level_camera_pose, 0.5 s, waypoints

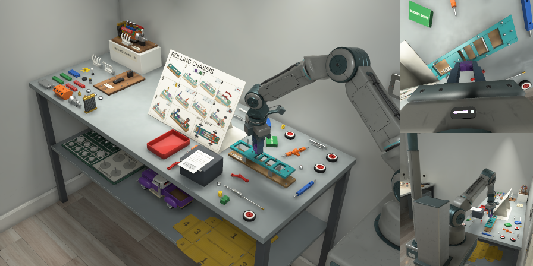R 213 1035 1408, 8 99 7, 36 3 -93, 29. Base. Camera 1134, 0 57 82, 100 0 0
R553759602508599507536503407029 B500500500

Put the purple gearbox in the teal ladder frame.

R552761610510599510571500429023
